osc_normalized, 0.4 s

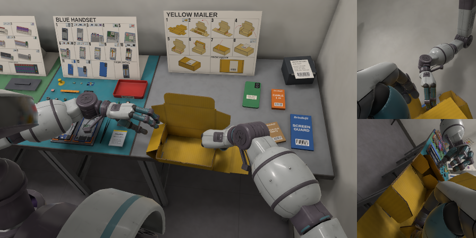R 594 -235 43, 44 4 -90, -7 100 1, 0, tips 20 49 152, 27 65 154, 6 67 154. L 565 23 113, 5 -74 -67, -4 67 -74, 66, tips 21 -15 153, 30 -101 154, 6 -101 154. Base. Camera 22 -358 986, 55 25 -79, 29 -95 -10

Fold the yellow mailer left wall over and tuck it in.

[0.000, 0.000, 0.000, 0.000, 0.000, 0.000, 1.00, 0.011, 0.038, -0.022, -0.002, -0.025, -0.013, 0.000, -0.021, -0.014, 0.006, -0.093, -0.291, -0.121, -0.007, 0.001, -0.08, 0.000, 0.000, 0.000, 0.000, 0.007, 0.000, 0.000, 0.007, 0.000, 0.000, 0.000, 0.000]
